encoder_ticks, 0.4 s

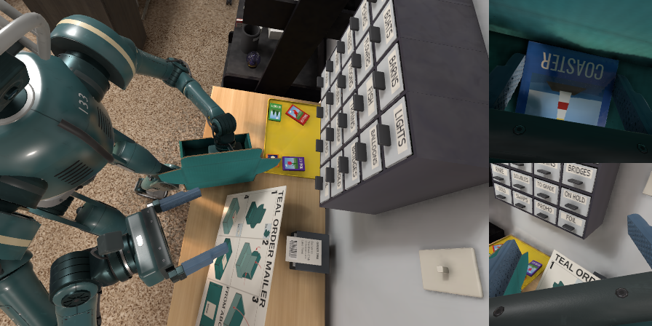R joints 50 37 -19 139 -129 67 7, 440 -86 459, 74 67 -7, 65 -67 36, 110. L joints 15 36 -29 113 -127 77 -25, 419 143 23, 22 -45 -87, -89 -45 1, 89. Torso joints 330. Base. Camera 477 -143 917, -1 36 -93, 95 29 10
2617,2467,1830,3625,584,2806,2127,110,2215,2461,1720,3331,607,2929,1761,89,330,0,0,2048

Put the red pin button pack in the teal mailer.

2617,2467,1830,3625,584,2806,2127,110,2215,2461,1719,3331,607,2929,1761,103,330,0,0,2048
